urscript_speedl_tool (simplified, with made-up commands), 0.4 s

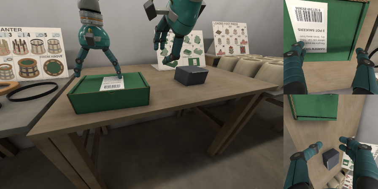R 69 42 335, -14 77 62, -24 -63 73, 43, tips 0 -30 146, 12 29 147, -12 29 147. L -159 117 345, -10 100 1, -97 -9 -21, 126, tips 0 75 146, 12 -75 147, -12 -74 146. Base. Head -15 31. Camera 995, 0 52 86, 100 0 0

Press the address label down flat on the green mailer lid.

right: speedl(in_tool([-0.113, 0.036, -0.002, 0.18, 0.01, -0.01]), a=5)
right: rq_move(138)
right: set_thumb([0.000, -0.014, 0.000])
right: set_index([0.000, 0.014, 0.000])
right: set_middle([0.000, 0.014, 0.000])
left: speedl(in_tool([-0.002, 0.081, -0.015, 0.00, 0.00, 0.00]), a=5)
left: rq_move(0)
left: set_thumb([0.000, 0.000, 0.000])
left: set_index([0.000, 0.000, 0.000])
left: set_middle([0.000, 0.000, 0.000])
set_base([0.000, 0.000, 0.000])
set_head([0.00, 0.00])
